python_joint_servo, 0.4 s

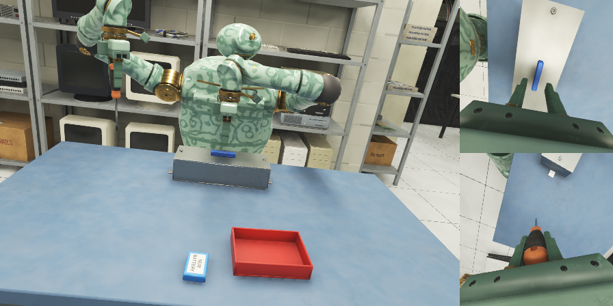R joints 161 61 -113 102 -115 144 -142, 430 -343 275, 1 0 -100, 80 60 1, 31. L joints 123 13 -86 103 147 -114 39, 424 -4 138, 0 0 -100, 100 0 0, 36. Torso joints 206. Base. Camera 1380 -23 463, -93 4 -36, 0 99 12
right.servo_j([2.818, 1.059, -1.972, 1.780, -2.008, 2.512, -2.475])
right.gripper.move(0.031)
left.servo_j([2.140, 0.228, -1.507, 1.805, 2.564, -1.993, 0.681])
left.gripper.move(0.036)
torso.move(0.206)
base.move(0.000, 0.000, 0.000)

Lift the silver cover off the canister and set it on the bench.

right.servo_j([2.817, 1.058, -1.972, 1.779, -2.007, 2.512, -2.476])
right.gripper.move(0.000)
left.servo_j([2.110, 0.230, -1.514, 1.816, 2.525, -1.978, 0.677])
